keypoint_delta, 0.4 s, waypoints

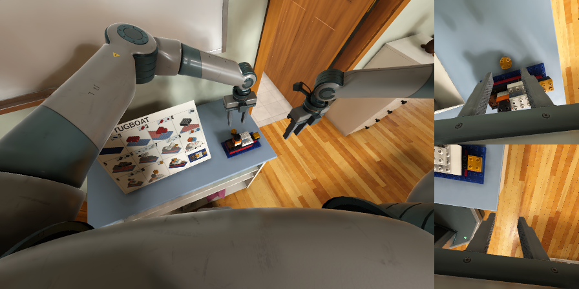R 323 570 370, 0 100 0, 93 0 37, 45. L 93 612 467, 0 100 0, 97 0 23, 56. Base. Head -5 61. Camera 719, 0 87 49, 100 0 0

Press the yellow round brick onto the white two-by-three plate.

R500501500499499500499499500 L498555504497500509502500494 B500500500
